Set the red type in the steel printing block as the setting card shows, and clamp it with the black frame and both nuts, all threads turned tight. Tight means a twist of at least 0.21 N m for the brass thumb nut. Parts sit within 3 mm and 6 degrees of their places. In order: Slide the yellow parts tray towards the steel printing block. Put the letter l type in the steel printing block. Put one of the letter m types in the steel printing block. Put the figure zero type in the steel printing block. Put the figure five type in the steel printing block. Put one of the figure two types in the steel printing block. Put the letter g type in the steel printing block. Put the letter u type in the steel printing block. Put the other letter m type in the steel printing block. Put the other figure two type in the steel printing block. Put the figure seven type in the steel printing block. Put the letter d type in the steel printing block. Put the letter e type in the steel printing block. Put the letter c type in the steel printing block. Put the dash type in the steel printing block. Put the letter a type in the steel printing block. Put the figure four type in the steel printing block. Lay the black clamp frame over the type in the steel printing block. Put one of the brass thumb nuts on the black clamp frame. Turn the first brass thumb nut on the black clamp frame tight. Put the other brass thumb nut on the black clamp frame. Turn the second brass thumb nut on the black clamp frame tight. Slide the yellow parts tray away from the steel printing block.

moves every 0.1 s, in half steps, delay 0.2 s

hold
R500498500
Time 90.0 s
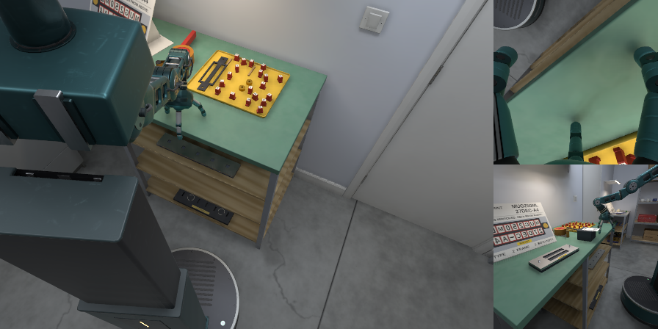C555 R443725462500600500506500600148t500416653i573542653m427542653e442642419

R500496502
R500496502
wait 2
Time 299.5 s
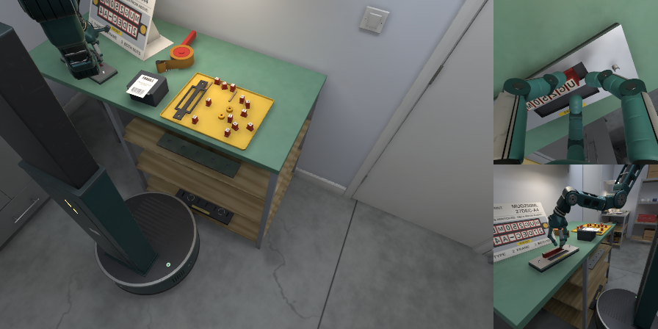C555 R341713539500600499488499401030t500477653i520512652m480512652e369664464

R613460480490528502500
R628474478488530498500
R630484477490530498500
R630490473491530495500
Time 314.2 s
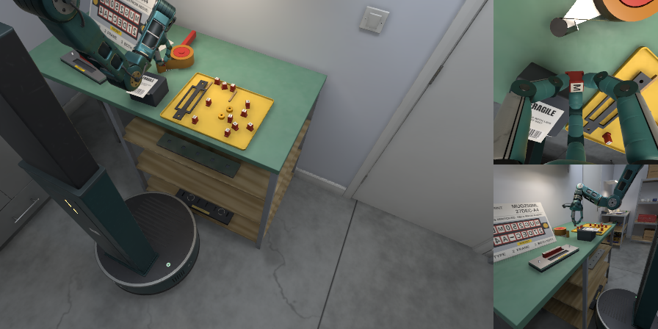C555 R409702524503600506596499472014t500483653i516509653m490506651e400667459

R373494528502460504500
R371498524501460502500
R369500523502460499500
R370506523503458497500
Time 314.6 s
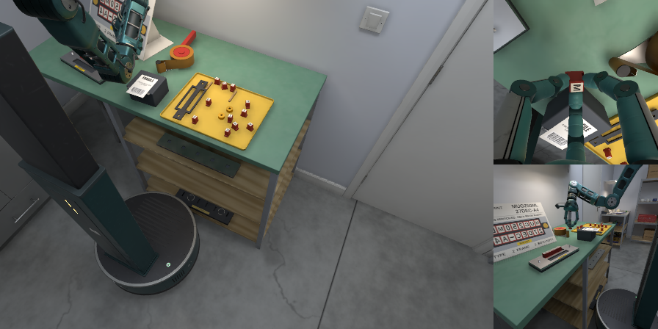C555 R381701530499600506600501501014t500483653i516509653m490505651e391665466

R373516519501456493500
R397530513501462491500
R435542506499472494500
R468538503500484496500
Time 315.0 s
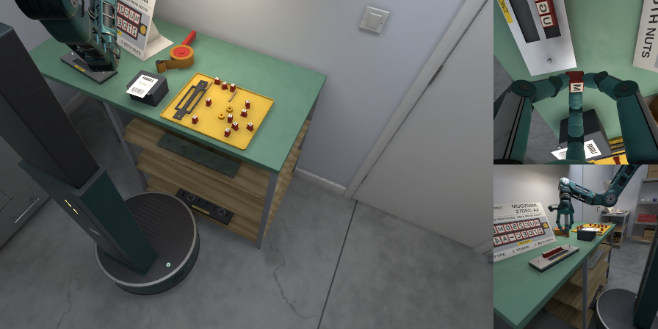C555 R352704535502600507594496533014t500483653i516509653m490505651e379660474

hold
R502502499
hold
hold
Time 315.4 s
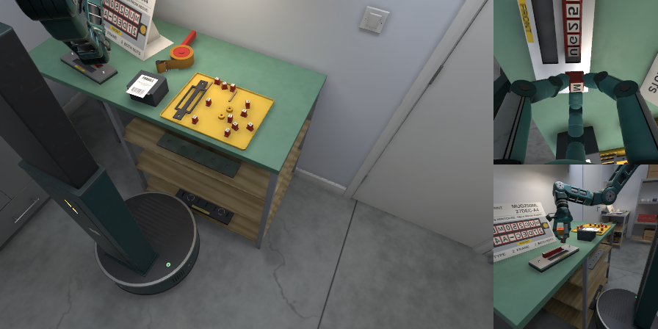C555 R346710535505600507590492542014t500483653i516509653m490505651e376659475

R488510507506498498500
R478518514508496494500
R482522510
R493526505
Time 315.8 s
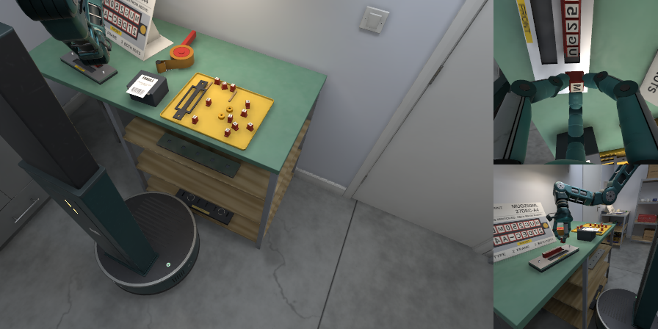C555 R345711536506599510590490543014t500483653i516509653m490505651e375659475

R500528500
R502526499
R500522500
R500516500
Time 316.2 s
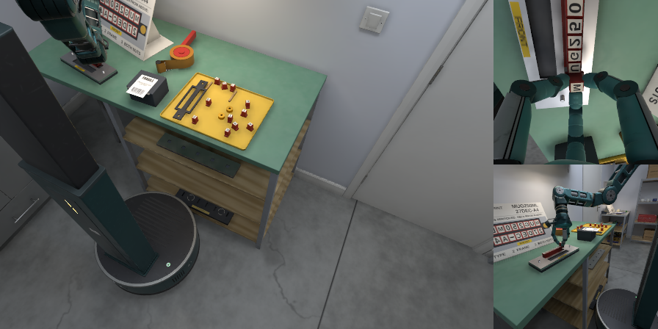C555 R343718537507599511589489543014t500483653i516509653m490505651e374658475

R500510500t500504498m502500499
R500506500
R500504500
hold
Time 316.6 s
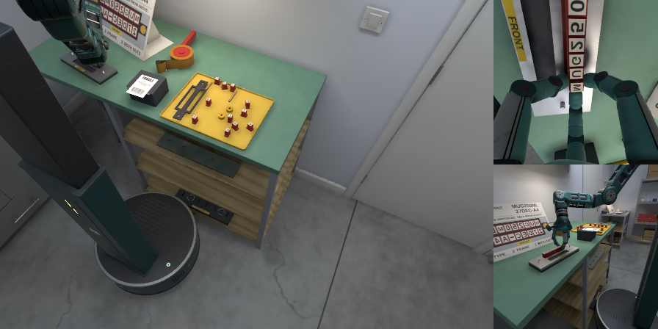C555 R343721537507599511590489543014t500482653i516509653m491505650e374658475

hold
R499500498t500504499i495497498m501500500
Rt500501500i498499499
Rt500499500i501500500m499500500
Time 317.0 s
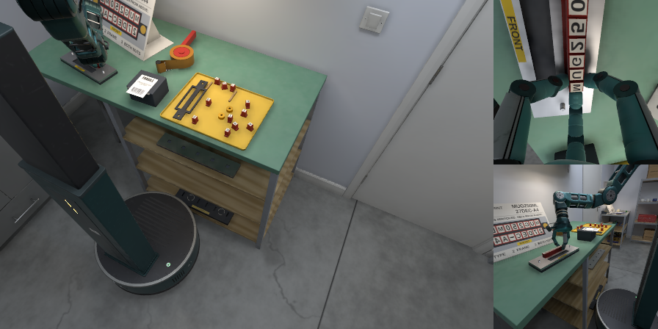C555 R343721537507599511590489543014t500482653i516509653m491505650e374658475

R499500498t500499500i501501500m499501500
Rt500498500i501501500m498501500
Rt500497500i502501500m497502500
hold
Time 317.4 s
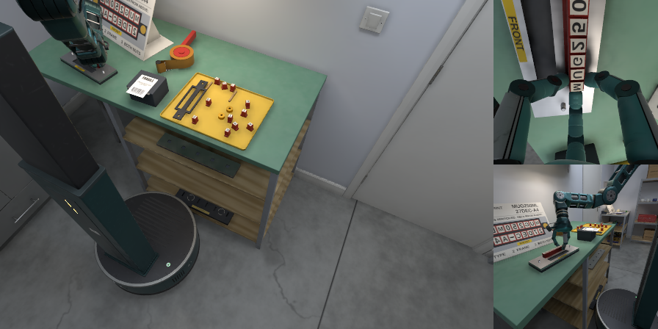C555 R343721537507599511590489543018t500481653i517510654m490506650e374658475

hold
hold
R500484500t500499500i502501500m496503501
R503466501t500499499i501501499m494503501
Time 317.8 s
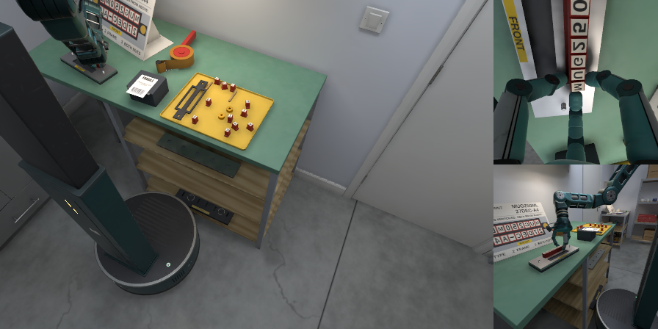C555 R343720537507599511590489543023t500478653i519511654m487507651e374658475

R515446500497508503500m495503501
R536432502493518509500m496502501
R574440501489530511500
R609458501486540508500
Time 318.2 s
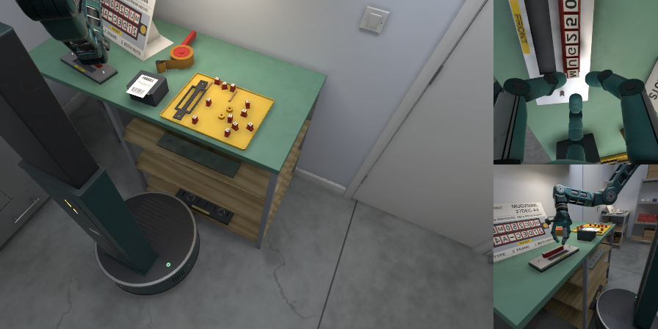C555 R346710537504600509592493538028t500477652i520511653m482511652e377659475

R626474499485542506500
R627482498487540505500
R627488496490538502500
R628490494494538501500
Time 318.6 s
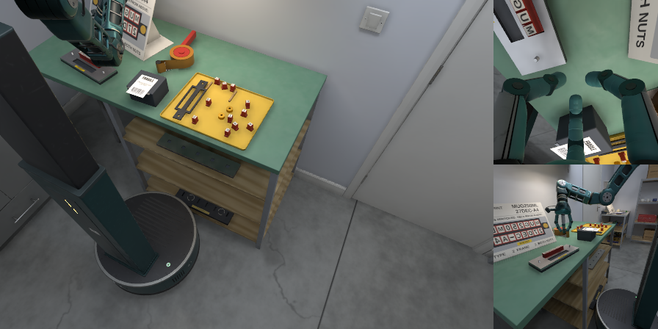C555 R372703537499600499600501508029t500477652i520512653m481511652e389660475

R626492490496538500500
R627494487496536500500
R626494485497534499500
R626494484498534496500
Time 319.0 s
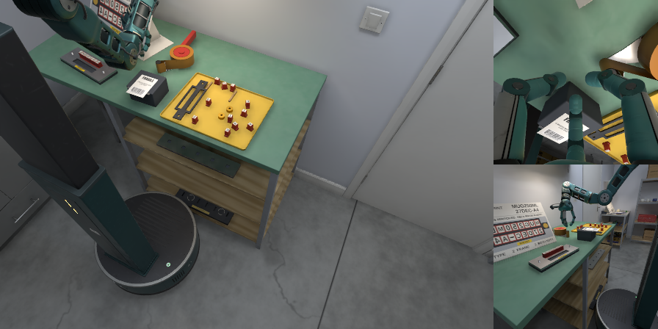C555 R404701534496600495597502477029t500477652i520512653m481511652e401660472

R625496482498534496500
R626496479498532496500
R624498475500530496500
R623500474502530495500
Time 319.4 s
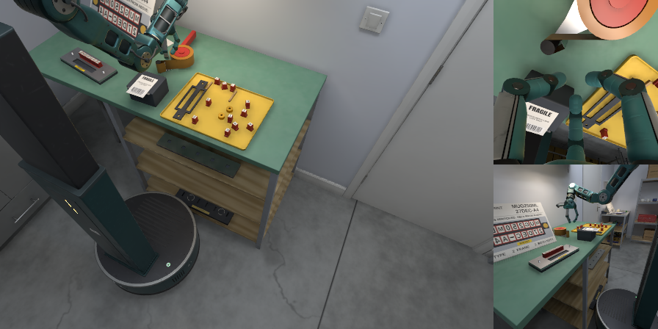C555 R428700530497600495590501455029t500477652i520512653m481511652e413658470

R623502472502530495500
R622508470504530494500
R617518470505530496500
R607528470505528496500
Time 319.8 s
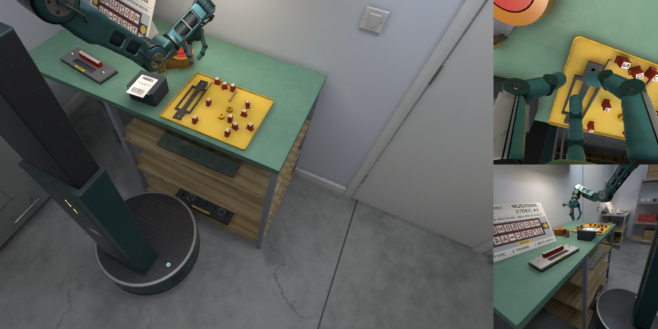C555 R455701524499600497577499436029t500477652i520512653m481511652e425655467

R573540478503518497500
R537546489504510498500
R512532497
hold
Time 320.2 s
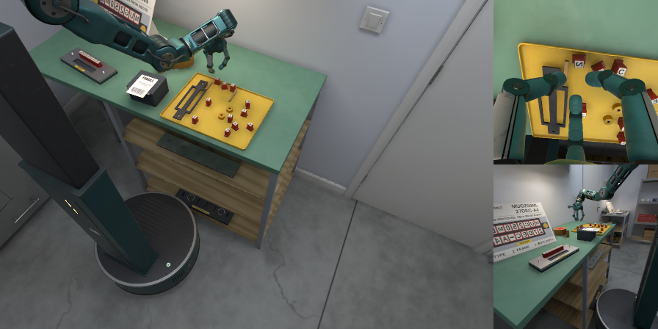C555 R472710519499600500566501425029t500477652i520512653m481511652e433652464

R498500501499500498500
hold
R500504500
R500520500
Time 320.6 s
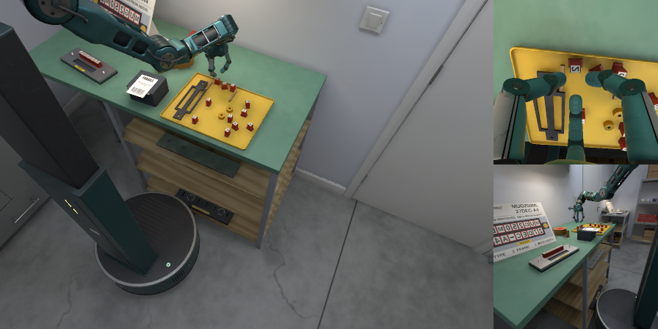C555 R472710519500600500566500425029t500477652i520512653m481511652e433652464

R498536501
R498540501
R500536500
R500530500
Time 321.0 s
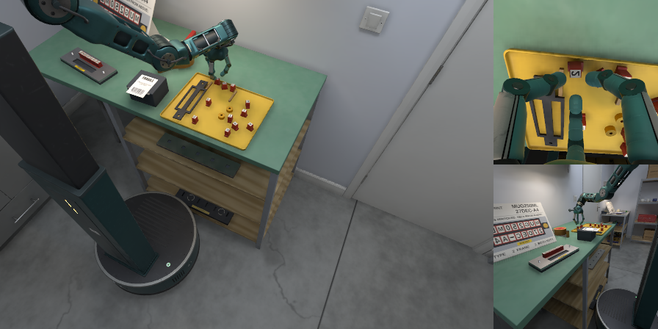C555 R472717519500600500566500425029t500477652i520512653m481511652e433651464

R500524500
R500514500
hold
hold
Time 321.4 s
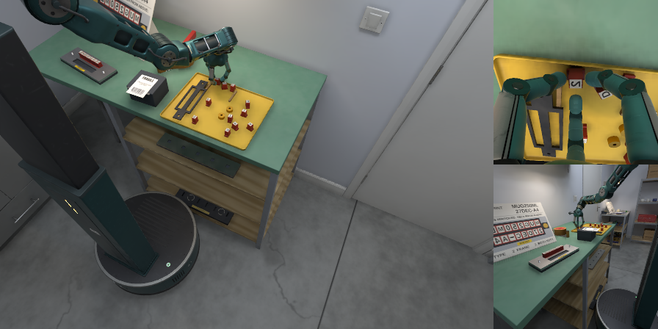C555 R472722519500600500566500425029t500477652i520512653m481511652e434651465

hold
hold
hold
R498500501
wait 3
Rt500505500i495497500m504498500
Rt500510500i491495500m509495500
Rt500502499i496498498m503498499
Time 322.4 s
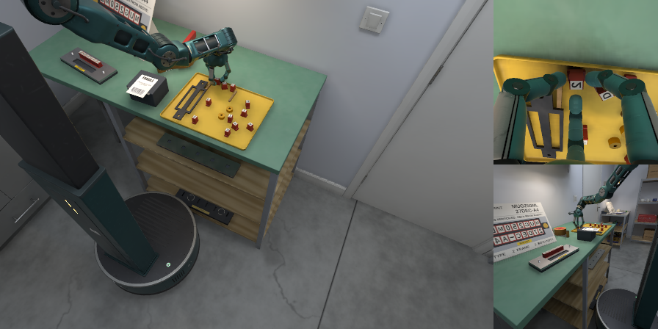C555 R472722520500600500566500425029t500478652i520511653m481511652e434651465

Rt500502498i495497497m504498498
R500492500t500505498i493496497m504498498
R500476500
R498460501500494496500
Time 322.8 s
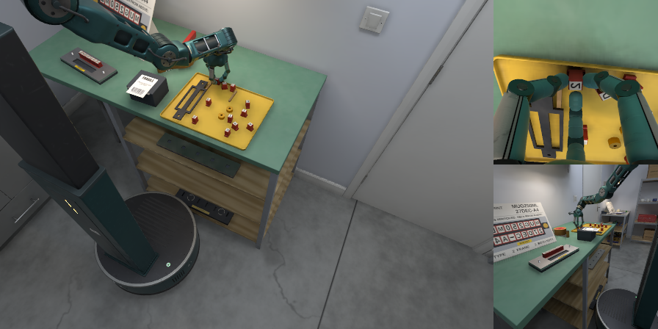C555 R472722520500600500566500425018t500481652i515509652m487508651e434651465

R493446503502482488500
R480448509502462475500
R462464514503438462500
R443478520502422454500
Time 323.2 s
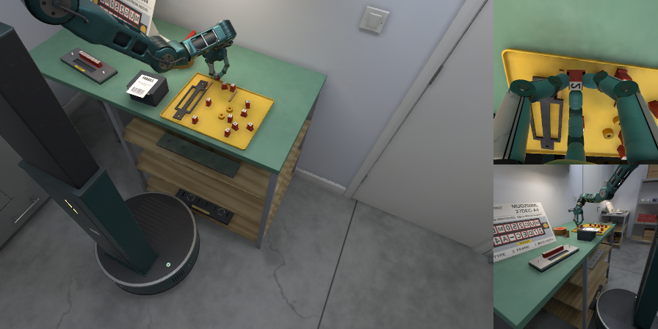C555 R471712520507600502573496432015t500482653i515509653m490506650e429655464

R428484524504418453500
R413488526505418455500
R404490524505416456500
R397492524505414461500
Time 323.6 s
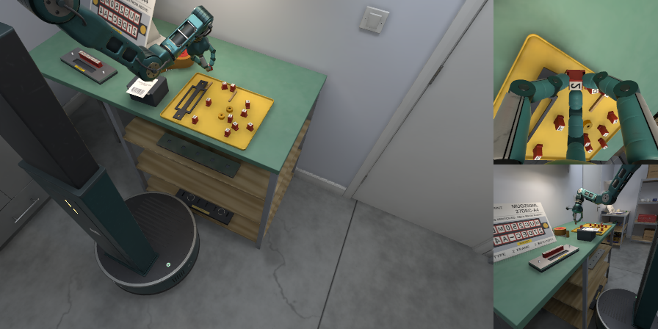C555 R459707525535592518593468481015t500483653i515509653m490506650e412664460

R391494525504414464500
R386494523502412464500
R383494521500412465500
R380496519499410468500
